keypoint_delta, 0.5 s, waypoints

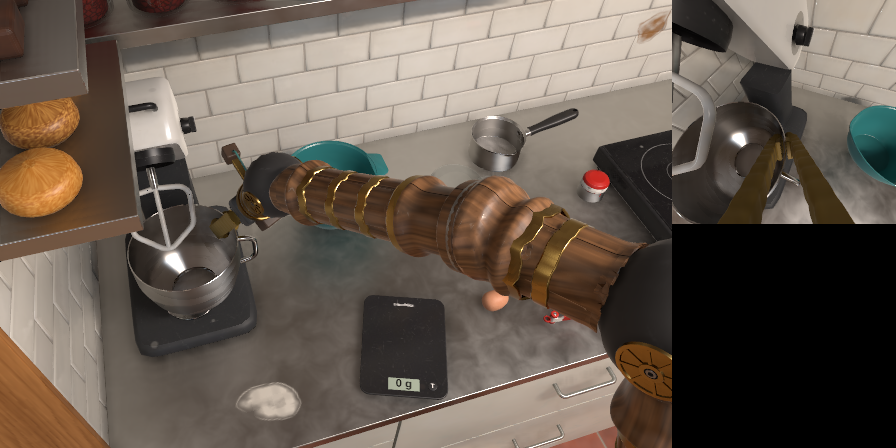R -206 899 705, -39 82 42, 69 -4 72, 2. Camera 1098, 1 79 62, 100 -1 0

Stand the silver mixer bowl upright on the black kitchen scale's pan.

R698495487484500474471501473
